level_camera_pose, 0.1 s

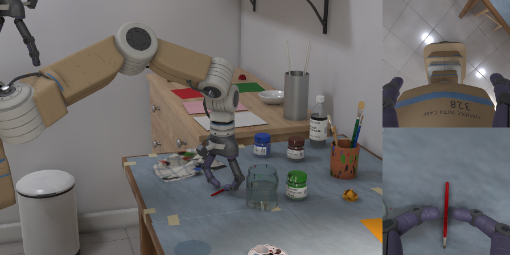R 68 593 1321, 0 100 0, -71 0 70, 17, tips 0 -17 130, 0 16 131. L -434 270 1390, 0 100 0, 86 0 -50, 126, tips 0 75 146, 0 -74 147. Camera 1359, 0 31 95, 100 1 0
R517648580500600500429500570017t500500500i500500500 L391567598500600500586500450126t500500500i500500500

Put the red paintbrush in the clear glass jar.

R517649580500600500429500570017
